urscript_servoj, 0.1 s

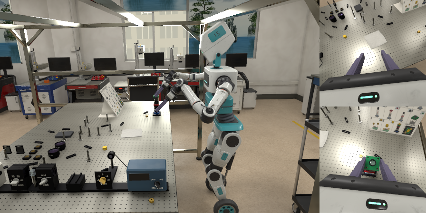R joints 52 66 -46 116 -126 74 43, 564 -329 196, 65 1 -76, 2 -100 0, 53. L joints 46 49 -31 127 -130 91 37, 524 216 233, 65 -17 -74, -25 -97 0, 65. Torso joints 375. Base. Camera 478 1824 741, 2 -96 -29, -100 -2 -2
servoj([0.9126, 1.1454, -0.8043, 2.0175, -2.2059, 1.2842, 0.7428]) # right
rq_move(149) # right
servoj([0.7965, 0.8570, -0.5434, 2.2170, -2.2650, 1.5821, 0.6442]) # left
rq_move(126) # left
set_torso([0.375])
set_base([0.000, 0.000, 0.0000])

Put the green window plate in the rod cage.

servoj([0.8881, 1.1328, -0.8196, 2.0234, -2.2498, 1.2771, 0.7765]) # right
rq_move(169) # right
servoj([0.7950, 0.8581, -0.5423, 2.2179, -2.2644, 1.5805, 0.6440]) # left
set_base([0.000, 0.000, -0.0001])
